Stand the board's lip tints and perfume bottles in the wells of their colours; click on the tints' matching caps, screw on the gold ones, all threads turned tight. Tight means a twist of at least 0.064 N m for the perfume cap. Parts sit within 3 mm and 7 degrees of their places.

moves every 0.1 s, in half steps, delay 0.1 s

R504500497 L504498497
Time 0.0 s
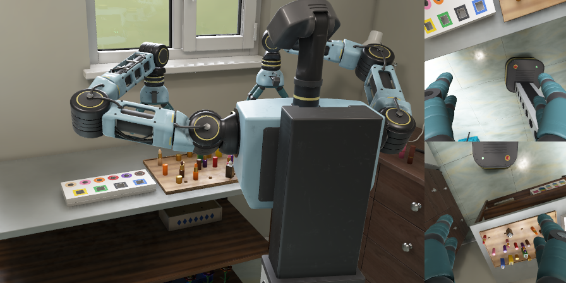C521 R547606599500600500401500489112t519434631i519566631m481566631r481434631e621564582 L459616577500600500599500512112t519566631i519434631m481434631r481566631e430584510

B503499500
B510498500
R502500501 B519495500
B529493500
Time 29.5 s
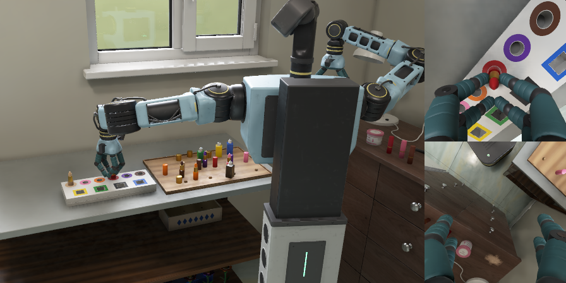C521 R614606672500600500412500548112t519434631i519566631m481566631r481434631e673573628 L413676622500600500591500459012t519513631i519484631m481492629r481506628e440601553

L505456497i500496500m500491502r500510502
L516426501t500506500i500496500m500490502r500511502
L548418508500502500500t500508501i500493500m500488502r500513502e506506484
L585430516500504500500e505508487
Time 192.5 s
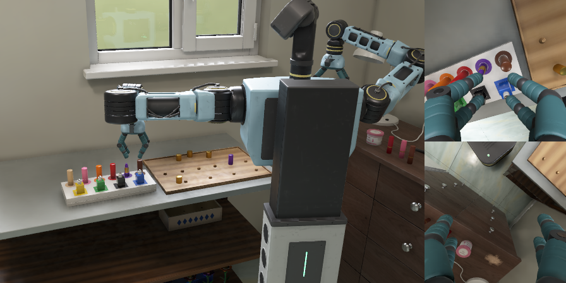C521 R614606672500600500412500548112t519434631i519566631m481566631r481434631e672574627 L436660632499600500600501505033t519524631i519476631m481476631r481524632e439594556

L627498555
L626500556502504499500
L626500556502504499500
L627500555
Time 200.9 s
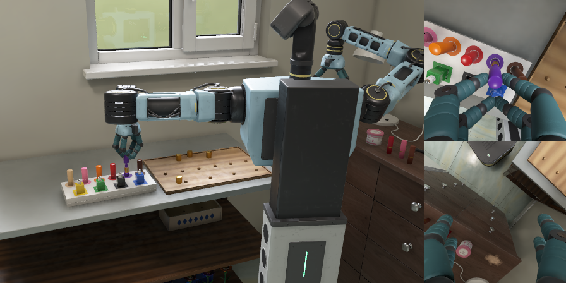C521 R614606672500600500412500548112t519434631i519566631m481566631r481434631e672574627 L429661629500600500570500571013t518514631i519485631m481494628r481505628e439594553

L502512499
L501512497
L502512499500500500500
L502514499
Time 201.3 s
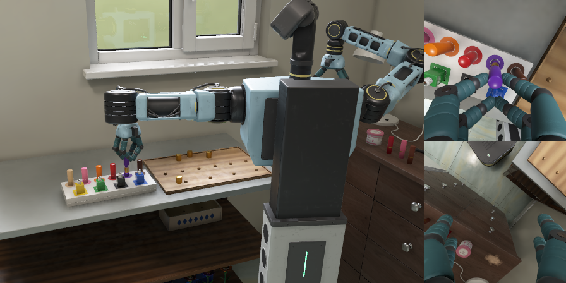C521 R614606672500600500412500548112t519434631i519566631m481566631r481434631e672574627 L429664629500600500570500571013t518514631i519485631m481494628r481505628e439594554

L504514498
L503514496
L501512497
L501512497
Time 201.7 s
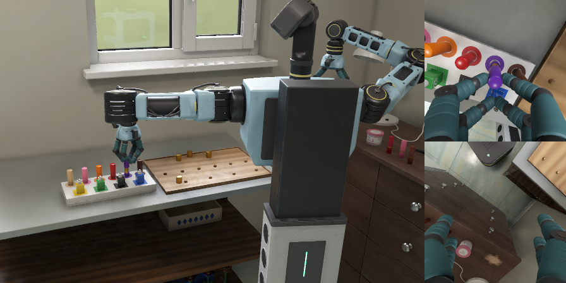C521 R614606672500600500412500548112t519434631i519566631m481566631r481434631e672574627 L430666629500600500570500571013t518514631i519485631m481494628r481505628e439594554

L501512497
L502512499
L502512499
L502514499
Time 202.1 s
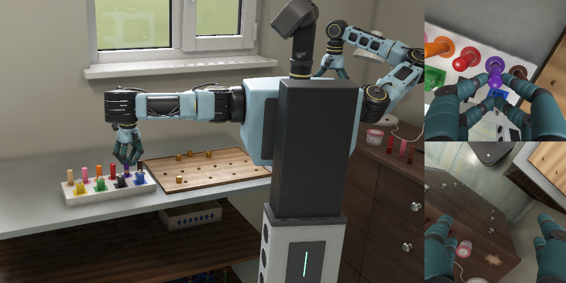C521 R614606672500600500412500548112t519434631i519566631m481566631r481434631e672574627 L429668629500600500570500571013t518514631i519485631m481494628r481505628e439594555

L501514497
L501514497
L501510497
hold
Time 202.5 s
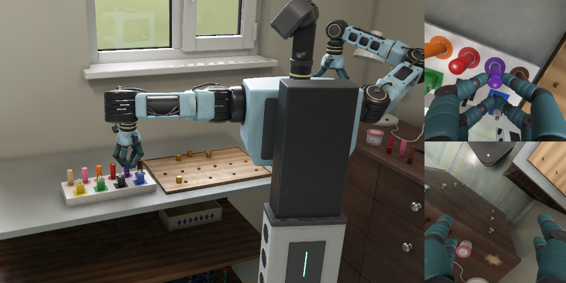C521 R614606672500600500412500548112t519434631i519566631m481566631r481434631e672574627 L429671629500600500570500571013t518514631i519485631m481494628r481505628e439594555

hold
Lt500485493i500523489m500515492r500486492
Lt500482492i500527486m500518489r500482489
Lt500480490i500531483m500522487r500479486
Lt500478489i500534480m500525484r500476484
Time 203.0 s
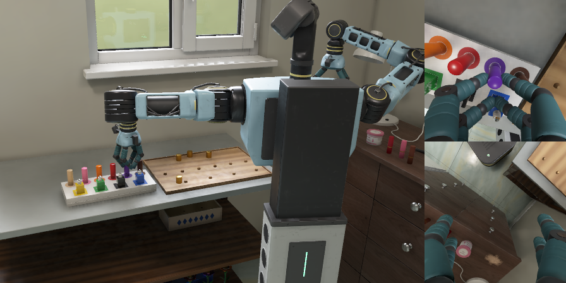C521 R614606672500600500412500548112t519434631i519566631m481566631r481434631e672574627 L429671629500600500570500571013t518514631i519485631m481494628r481505628e439594556

Lt500489495i500519492m500513493r500487493
Lt500501500i500499500m500499500r500501500
Lt500503500i500498500m500497500r500502500
Lt500504500i500496500m500496500r500504500
Lt500507500i500492500m500490501r500511501
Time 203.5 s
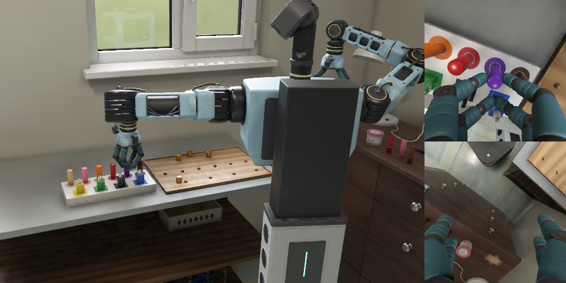C521 R614606672500600500412500548112t519434631i519566631m481566631r481434631e672574627 L429671629500600500570500571017t518516631i519483631m481492628r481507629e439594556

Lt500507500m500489502r500513502
Lt500504500i500497500m500490502r500511502
Lm500493501r500507501
L502496499m500496501r500504501
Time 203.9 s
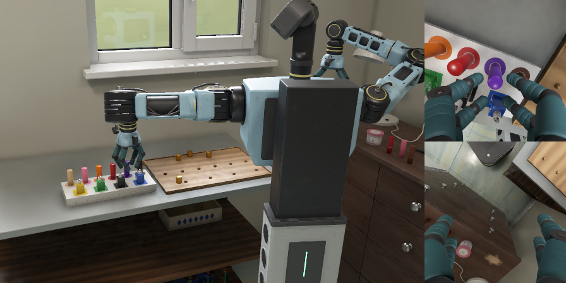C521 R614606672500600500412500548112t519434631i519566631m481566631r481434631e672574627 L429671629500600500570500571030t518523631i519476631m481481630r481519630e439594556

Li500501500m500497501r500503501
L502494499
L502494499
L501482497
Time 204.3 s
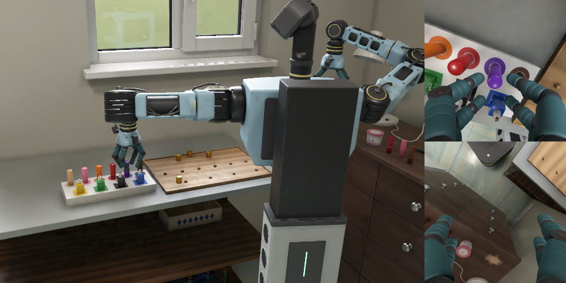C521 R614606672500600500412500548112t519434631i519566631m481566631r481434631e672574627 L429671629500600500570500571029t518523631i519477631m481478631r481522631e439594556

L501464497
L501456497t500489500i500512500m500512500r500489500
L501464497
Lt500492500i500508500m500505500r500495500
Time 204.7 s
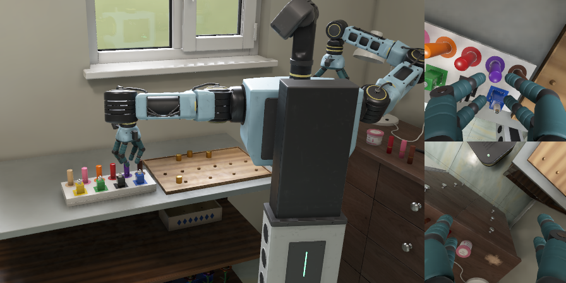C521 R614606672500600500412500548112t519434631i519566631m481566631r481434631e672574627 L429665628500600500570500571014t518515631i519485631m481485631r481515631e439593554

L502492499t500497499i500506498m500507498r500493498
L502500499t500496500i500505500m500505500r500495500
L502504499
L501510497t500497501i500503501m500504501r500496501
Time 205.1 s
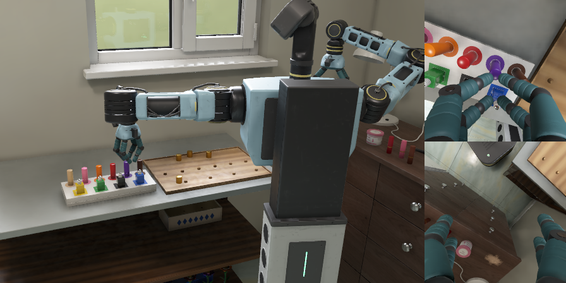C521 R614606672500600500412500548112t519434631i519566631m481566631r481434631e672574627 L429665629500600500570500571004t518511630i519490631m481491631r481510631e439593554

L501516497t500496500i500504500m500505500r500495500
L501520497t500496500i500504500
L503520496t500498499i500504498m500504498r500496498
L503524496t500495498i500509496m500509496r500491496
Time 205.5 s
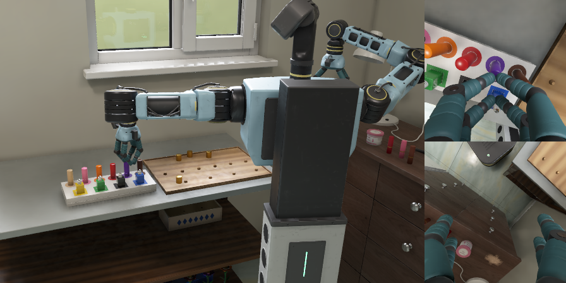C521 R614606672500600500412500548112t519434631i519566631m481566631r481434631e672573627 L429666629499600501570500571000t518508631i519492631m481493632r481507632e439593554

L501528497
Lt500494498
L498526496m500508496r500492496
hold
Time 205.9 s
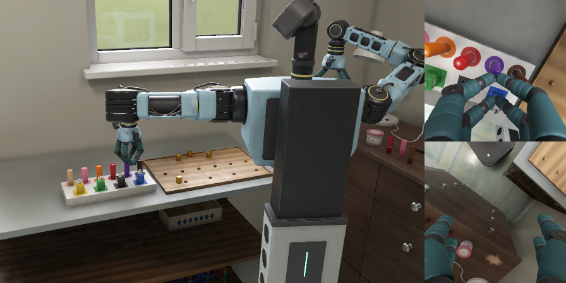C521 R615606672500600500412500548112t519434631i519566631m481566631r481434631e672573628 L430667629498600502570500571000t518508631i519492630m481494631r481506631e439593555

hold
L498506496
L498488496t500495498
L496478497t500498499i500506498m500504498r500496498
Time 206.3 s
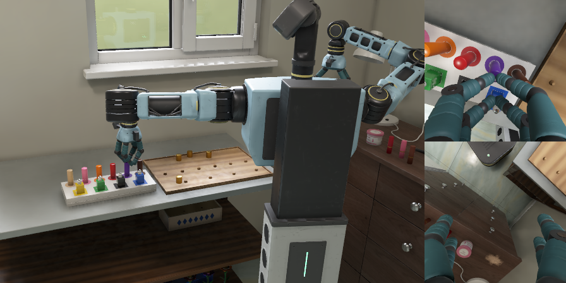C521 R615607672500600500412500548112t519434631i519566631m481566631r481434631e672574627 L430666628499600501570500571000t518508631i519492631m481494631r481506631e439593554

L504468503t500502499i500499499m500497499r500503499
L529464520499504498500t500507501i500492501m500492500r500507500
L559466541500508500500r500507500
L582474561500512500500t500516501i500482501m500482501r500517501
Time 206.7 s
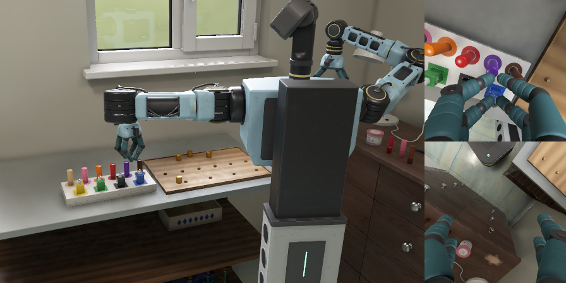C521 R614606672500600500412500548112t519434631i519566631m481566631r481434631e672574627 L433662631500600501572500570008t518512631i519489631m481489631r481511631e439593556

L595484575498514501500
L603492582500518500500i500489500m500489500r500511500
L605496583500520500500
L608498584502522499500
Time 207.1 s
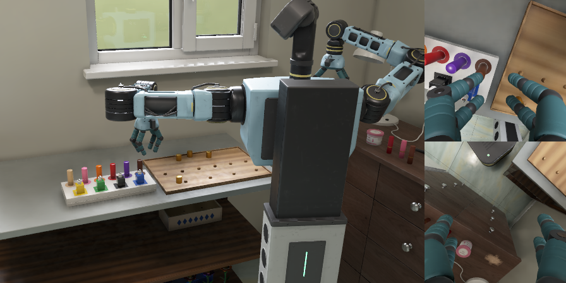C521 R614606672500600500412500548112t519434631i519566631m481566631r481434631e672574627 L448660644499600500578501563035t518526631i519475631m481475631r481525631e437596569

L607498582500522500500e506514608
L607498582501522497500e514512610
L605498583502522499500e523506615
L605498583502524499500e531508614
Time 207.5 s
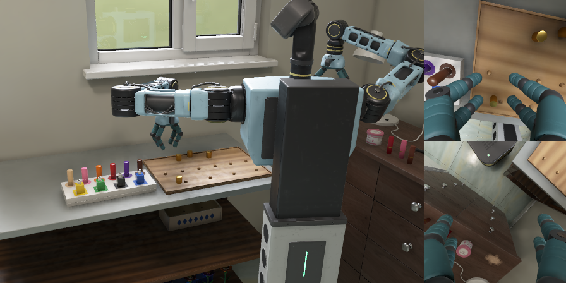C521 R614606672500600500412500548112t519434631i519566631m481566631r481434631e672573627 L463660656500600500584500554035t518526631i519474631m481474631r481526631e438598582

L603498584500524500500
L605498583500522500500
L606500585502522499500
L605510583502520499500
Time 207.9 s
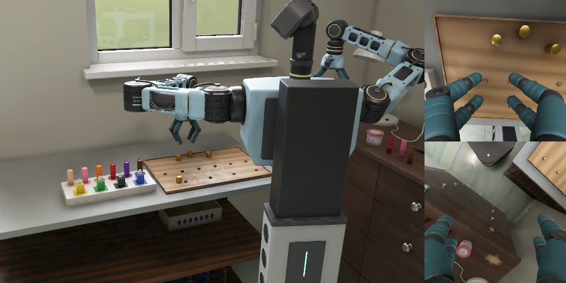C521 R614606672500600500412500548112t519434631i519566631m481566631r481434631e672574627 L480660670500600499590501543035t518526631i519474631m481474631r481526631e444599600

L603524582502520499500
L595546575502516499500
L583564565503512501500
L562574548503508501500e563528554
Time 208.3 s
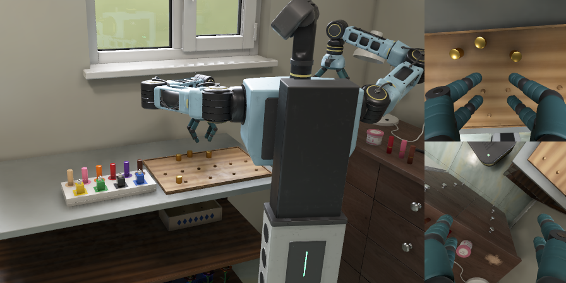C521 R614606672500600500412500548112t519434631i519566631m481566631r481434631e672574627 L496664683500600499594501534035t518526631i519474631m481474631r481526631e455602617

L541574531502506499500
L521560517
L507542506
L500524500
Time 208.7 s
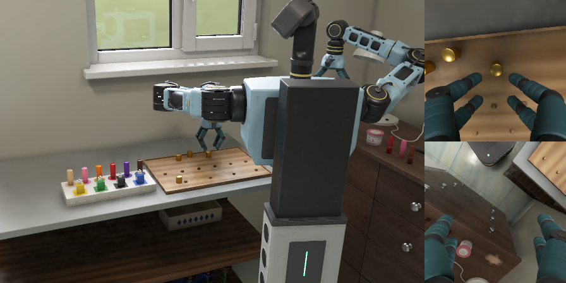C521 R614606672500600500412500548112t519434631i519566631m481566631r481434631e672573627 L503676689500600499595501530035t518526631i519474631m481474631r481526631e464607625

hold
L499504498503500501500
hold
hold
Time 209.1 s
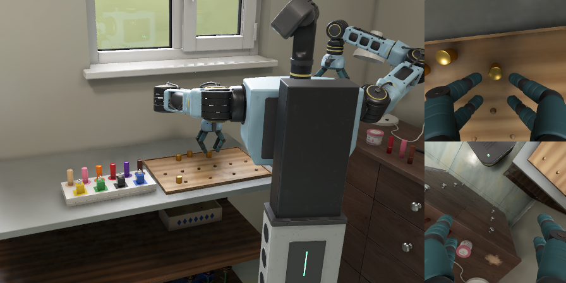C521 R614606672500600500412500548112t519434631i519566631m481566631r481434631e672573627 L503677689500600500595500530035t518526631i519474631m481474631r481526631e464607625

hold
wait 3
L496500497
hold
hold
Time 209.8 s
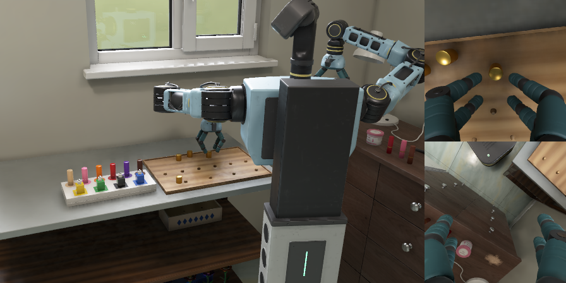C521 R614606672500600500412500548112t519434631i519566631m481566631r481434631e672573627 L502677689499600500595500530035t518526631i519474631m481474631r481526631e464607624

hold
hold
L503514496t500497499i500504499m500504499r500496499
L503528496t500493498i500511497m500511497r500490497
L503534496t500489500i500511500m500511500r500490500
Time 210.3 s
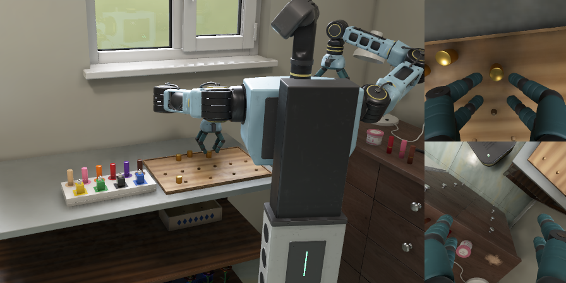C521 R614606672500600500412500548112t519434631i519566631m481566631r481434631e672573627 L502679689499600500595500530032t518524631i519476631m481476631r481524631e464608624

L502528499t500490501i500510501m500510501r500490501
L501518497t500498501i500500501m500500501r500499501
Lt500498498i500507497m500505498r500495498
Lt500497497i500510495m500506497r500495497
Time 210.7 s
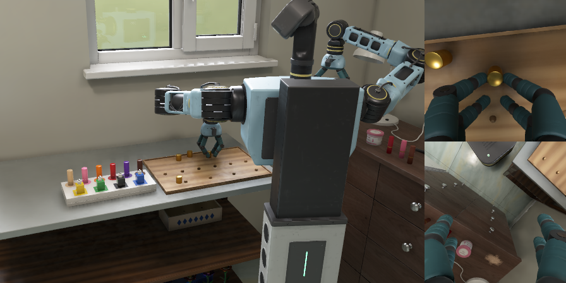C521 R614606672500600500412500548112t519434631i519566631m481566631r481434631e672573627 L503683689499600500595500530020t518518632i519482632m481485631r481515631e465610625

Lt500491497i500515495m500511496r500489496
Lt500490498i500514496m500510497r500490497
Lt500489497i500515495m500508497r500492497
L499494498t500489497i500517494m500506498r500494498
